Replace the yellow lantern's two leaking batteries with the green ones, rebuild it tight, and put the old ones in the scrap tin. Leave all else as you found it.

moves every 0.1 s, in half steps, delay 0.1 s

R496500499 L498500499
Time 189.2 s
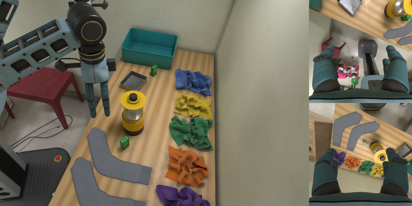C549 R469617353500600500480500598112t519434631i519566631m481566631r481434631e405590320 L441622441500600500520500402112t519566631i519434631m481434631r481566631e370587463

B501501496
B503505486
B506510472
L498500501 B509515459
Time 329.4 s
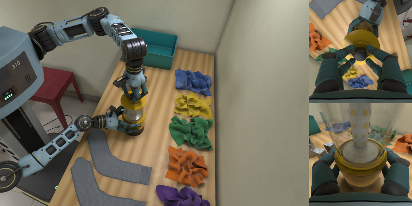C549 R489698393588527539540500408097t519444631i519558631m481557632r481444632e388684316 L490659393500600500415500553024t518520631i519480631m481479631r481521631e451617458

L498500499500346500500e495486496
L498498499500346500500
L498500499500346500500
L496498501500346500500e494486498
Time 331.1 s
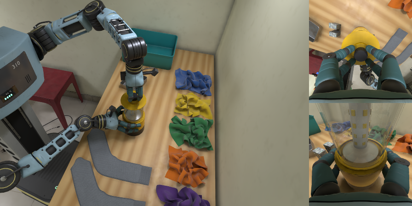C549 R489698393588527539540500408097t519444631i519558631m481557632r481444632e388684316 L490660393500600499522500402018t518516631i519482631m481483631r481518632e448611457

L496498499500516500500t500494500i500506500m500506500r500494500
L498498499500556500500t500494500i500506500m500506500r500494500e501502496
L498498499500600500500t500500499m500503500r500494500
L498500499500634500500t500501499i500506499m500500499r500494499
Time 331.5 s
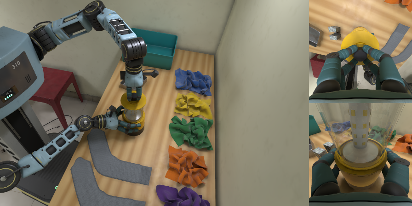C549 R489698393588527539540500408097t519444631i519558631m481557632r481444632e388684316 L490659393500600499495499400009t519512632i519487632m481487632r481513632e448611457

L498500501500648500500t500495498i500505498m500506498r500495498e506514500
L498500499500652500500t500490497i500509496m500511495r500491496
L496498499501652498500t500488496i500513494m500516493r500486493
L498498499501652498500i500513494r500486493
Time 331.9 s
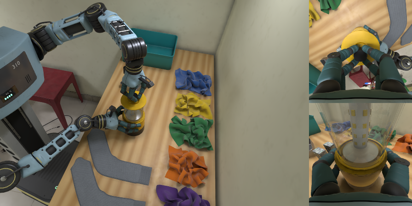C549 R489698393588527538540500408097t519444631i519558631m481557632r481444632e388684316 L490660393500600500421500439004t519509631i519489631m481489631r481511631e449614458

L498498501500652500500i500513494e504514499
Ri501454498m501458498r501542498 L498498499500652500500
L498496499500652500500
L498496499500652500500e505512495
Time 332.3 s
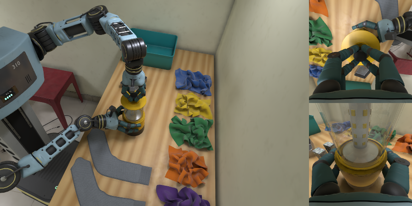C549 R489698393588527538540500408097t519444631i519558631m481557632r481444632e388684316 L490660393500600500403500522003t520509630i519489631m481490631r481510630e450616458

L498498499500654500500
L496498499500654500500
L496498499501654498500e503508497
L496498499501652498500
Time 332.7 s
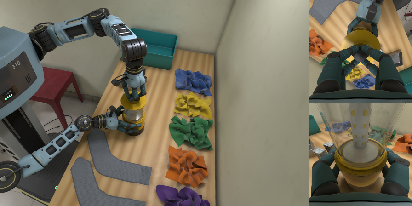C549 R489698393588527538540500408097t519444631i519558631m481557632r481444632e388684316 L490660393500600499456500590003t520509630i519489631m481490631r481510630e451618458

L498496499501652498500
L498496499500652500500e504508495
R498500499 L498498499502652501500
L496498499501654498500
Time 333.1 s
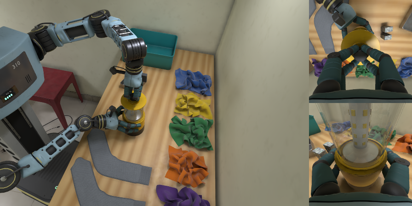C549 R489698393588527538540500408097t519444631i519558631m481557632r481444632e388684316 L490660393499600499541501591003t520509630i519489631m481490631r481510630e452620458

L496498499501654498500e504510495
L496498501501654498500
L496498501500652500500e501504496
L498498499500652500500
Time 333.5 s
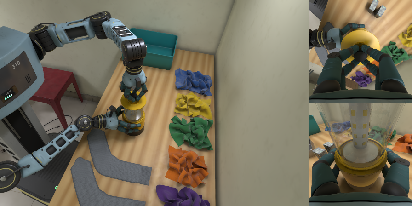C549 R489698393588527538540500408097t519444631i519558631m481557632r481444632e388684316 L490660393500600500597500525003t520509630i519489631m481490631r481510630e452621458

L498496499500652500500
L498498499501652498500
L496498501501646498500t498492497i501513494m501513495r501488495e500504500
L496498501501604498500
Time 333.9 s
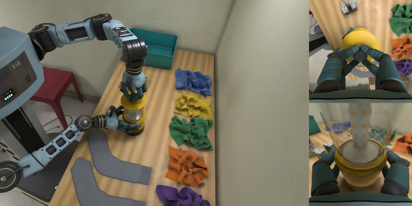C549 R489698393588527538540500408097t519444631i519558631m481557632r481444632e388684316 L490660393500600500582500442003t519509630i519489631m481490631r481510630e453623457

L498496501500556500500
hold
hold
Li501513494m501513494r501487494
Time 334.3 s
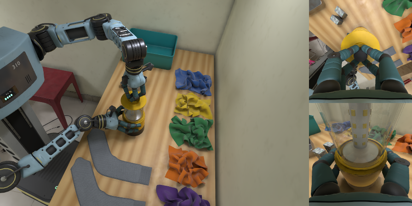C549 R489698393588527538540500408097t519444631i519558631m481557632r481444632e388684316 L490660393500600500565500424004t519509631i519489631m481490631r481511631e452622457

Li501513494m501513494r501487494
Lt499496498i501507497m501507497r501494497
Lt501500500i500499500m500500501r500501500
Lt500502500i500498500m500498500r500502500
L496498499500496500500t500504500i500496500m500496500r500504500
L498498499500468500500t499510500i500491500m500490499r500509500
L498498499500422500500t499511500i500490500m500489500r500510500
L498498499500382500500t499509500i500494500m500491499r500507500
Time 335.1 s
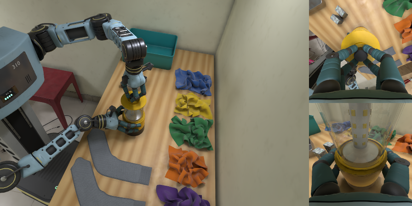C549 R489698393588527538540500408097t519444631i519558631m481557632r481444632e388684316 L490660393500600500572500431017t519517631i519483631m481484631r481518631e452622457

L496500499500360500500t499502500i500499500m500497500r500501500e498492499
L496500499500350500500t500499500
L496500499500348500500m500502500
L498500499500346500500e499492498
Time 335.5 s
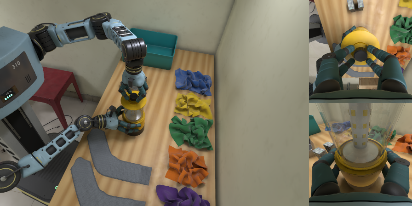C549 R489698393588527538540500408097t519444631i519558631m481557632r481444632e388684316 L490660393500600500600500503025t518521631i519480631m481479631r481521631e452621458

Rt499535500i501454498m501458498r501542498 L498498499500348500500m500501500
Ri501454498m501457498r501542498 L498498499500348500500
Ri501454498m501457498r501542498 L498498499500348500500e497490497
L498498499500346500500
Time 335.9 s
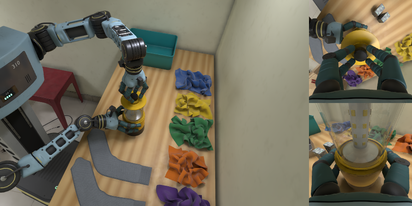C549 R489698393588527538540500408097t518444631i519558631m481557632r481444632e388684316 L490660393500600500561500579024t519520631i519480631m481480631r481520631e452620458

L498498499500346500500
L498498499500346500500e497492495
L496500499500348500500
L496500499500348500500e494486498
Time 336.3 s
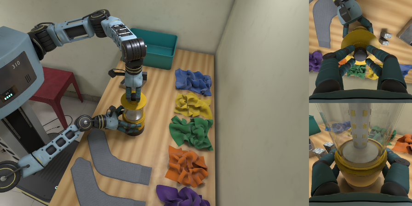C549 R489698393588527538540500408097t518444631i519558631m481557632r481444632e388684316 L490660393500600500476500597024t519520631i519480631m481480631r481520631e451618458

L498498499498348499500
L498498499498346499500
L498498501498346499500e496488499
L498500501500346500500
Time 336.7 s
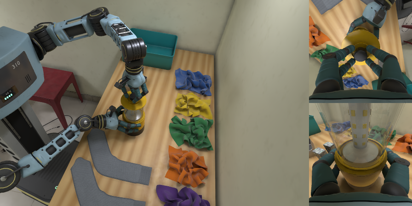C549 R489698393588527538540500408097t518444631i519558631m481557632r481444632e388684316 L490660393500600500410500543024t519520631i519480631m481480631r481520631e451616458

L498498499500348500500
L498498499500348500500e495486495
L496498499500348500500
L496498499500346500500
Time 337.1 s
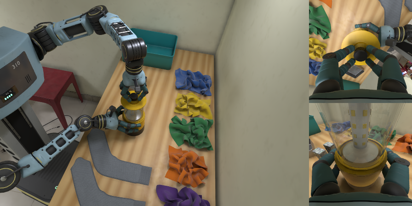C549 R489698393588527538540500408097t518444631i519558631m481557632r481444632e388684316 L490660393500600500410500457024t519520631i519480631m481480631r481520631e450614458

L496500499500346500500e493484496
L498498499500348500500
L498498499500348500500
L498498499501374498500
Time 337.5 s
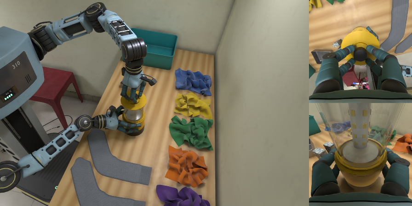C549 R489698393588527539540500408097t518444631i519558631m481557632r481444632e388684316 L490660393499600500476500403024t519520631i519480631m481480631r481520631e449612457

L498498499501420498500
hold
hold
hold
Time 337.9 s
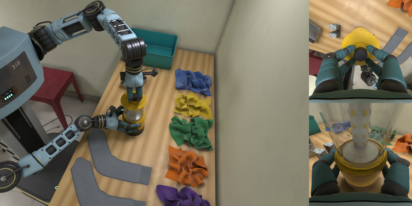C549 R489698393588527539540500408097t518444631i519558631m481557632r481444632e388684316 L490660393500600500521500402024t519520631i519480631m481480631r481520631e448611457

hold
Lt500495500i500505500m500505500r500495500
L496500499500502500500
L496500499500506500500t500495500r500495500
L498500499500516500500t500495500i500505500m500505500r500495500e499498496
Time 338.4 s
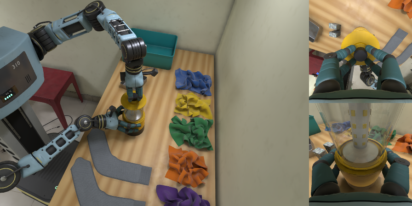C549 R489698393588527539540500408097t518444631i519558631m481557632r481444632e388684316 L490660393500600500521500402016t519516631i519484631m481483631r481517631e448611457

L498498499500556500500t500495500i500505500m500505500r500495500
L498498499500600500500t500495500r500495500
L498498499500634500500t500499500i500501500m500501500r500499500e506514500
L498498501500648500500t500497498i500506497m500505497r500494497
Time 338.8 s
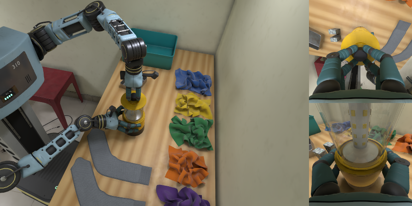C549 R489698393588527539540500408097t518444631i519558631m481557632r481444632e388684316 L490660393500600500485500401009t519512631i519486631m481487631r481513632e449612457

L498498501500652500500t500494497i500512495m500510496r500489495
L498498499500652500500t500492496i500514493m500513494r500486493e505512497
L498498499500652500500i500513495r500487495
L496498499500652500500t499493497m500510495r500488495
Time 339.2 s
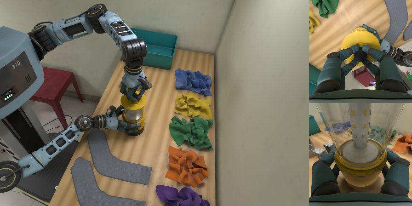C549 R489698393588527538540500408097t518444631i519558631m481557632r481444632e388684316 L490660393500600500415500448005t519510630i519489630m481490630r481511630e450614458

L496496499500654500500i500511495
L496496499500654500500m500510496e505512497
L498496499500654500500
L496496499500652500500
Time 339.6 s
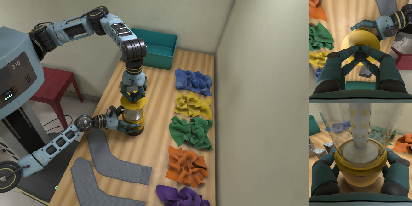C549 R489698393588528538540500408097t518444631i519558631m481557632r481444632e388684316 L490660393500600500406500534005t519510630i519489630m481489630r481511630e451617458

L496498499500652500500e503510497
L496498499500652500500
L498496499500654500500
L498496499500654500500e501506496
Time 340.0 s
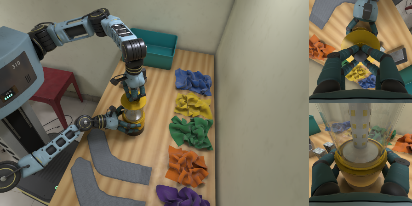C549 R489698393588527538540500408097t518444631i519558631m481557632r481444632e388684316 L490660393500600500466500594004t519510630i519489630m481490630r481511630e451619458

L498498501500654500500
L496496501500652500500
L496498499500652500500
L498498499500652500500e502506494
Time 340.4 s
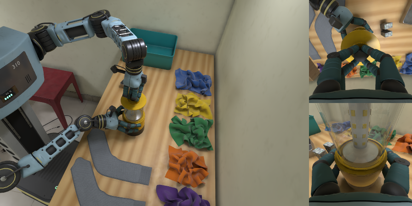C549 R489698393588527538540500408097t518444631i519558631m481557632r481444632e388684316 L490660393499600500552501586004t519510630i519489630m481489630r481511630e452621458

L498498499501654498500
L496496499501654498500
L496496499501654498500
R498500499500500500500 L498498501500652500500e503508497
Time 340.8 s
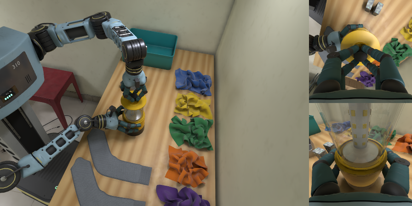C549 R489698393588527538540500408097t518444631i519558631m481557632r481444632e388684316 L490660393500600500599500514004t519510630i519489630m481490630r481511630e452622458

L498498501500652500500
L498496501500644500500
L498496499500604500500
hold
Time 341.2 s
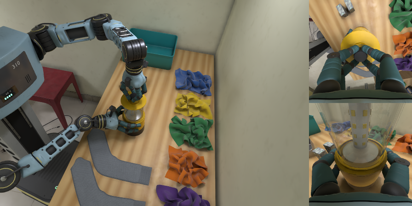C549 R489698393588527538540500408097t518444631i519558631m481557632r481444632e388684316 L490660393499600500575500434004t519510630i519489630m481490630r481511630e453623457

L496498499501522498500
Lt499497499i500507497m501507497r501493497
hold
L498496499500500500500
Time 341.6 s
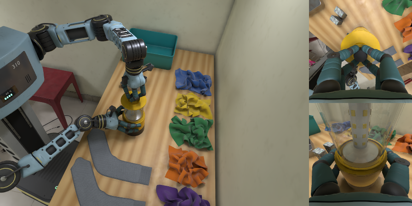C549 R489698393588527538540500408097t518444631i519558631m481557632r481444632e388684316 L490660393500600500564500423005t519510630i519489630m481489630r481511630e453624457

hold
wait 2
Lt500498500i500504499m500503499r500496499
L496498501500498500500t501500500i500501500m500501500r500501500
L496498501500496500500t500502500i500498500m500498500r500502500
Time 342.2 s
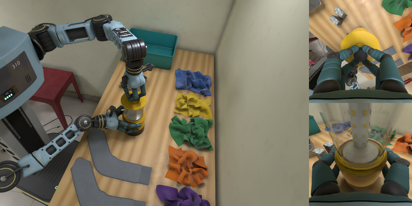C549 R489698393588527538540500408097t518444631i519558631m481557632r481444632e388684316 L490660393500600500564500423006t519511631i519488631m481489631r481512631e453624457

L498498501500486500500t500504500i500496500m500496500r500504500
L498498499500446500500t499508500i500492500m500492500r500507500e499494496
L498498499500402500500t499508500i500491500m500491500r500508500
L498498499500368500500i500494500m500494500r500507500e497488497
